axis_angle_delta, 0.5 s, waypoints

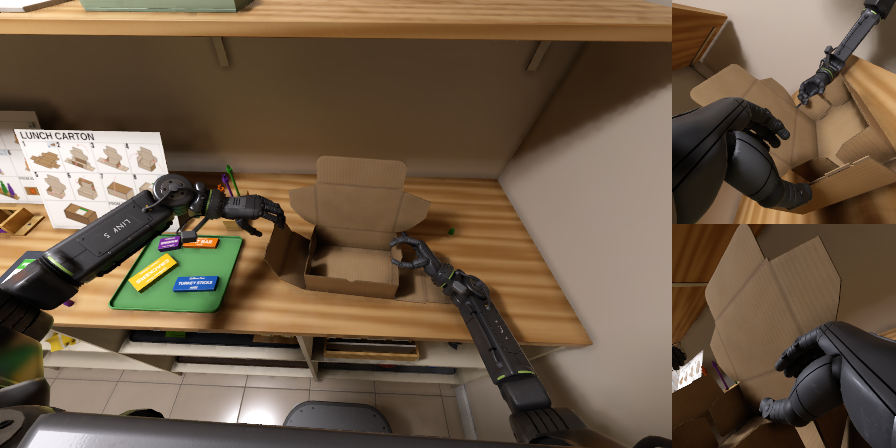R 495 -129 87, 3 99 -11, 92 1 39, 31, tips 13 17 104, 18 60 105, 4 62 106, -5 67 104, -33 105 70. L 490 183 170, 11 -39 -92, -16 90 -40, 50, tips 13 -8 104, 18 -71 105, 3 -70 105, -11 -71 102, -23 -73 92. Base. Head 3 50. Camera 129 5 631, 64 3 -77, 5 -100 0

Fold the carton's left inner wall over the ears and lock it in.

right position: -0.2 0.1 -0.6; rotation: 0.45 0.87 -0.21 0.7; gripper: 4.4; thumb: -0.7 -1.3 -0.1; index: 0.0 0.0 0.0; middle: -0.1 -0.1 0.0; ring: -0.2 -0.2 0.0; little: 0.0 0.0 0.0
left position: 0.3 5.0 -7.2; rotation: -0.84 0.15 0.52 10.9; gripper: 5.0; thumb: 0.0 0.0 0.0; index: -0.1 0.0 0.0; middle: 0.0 0.0 0.0; ring: 0.0 0.0 0.0; little: 0.0 -0.1 0.1
base: 0.0 0.0 0.0
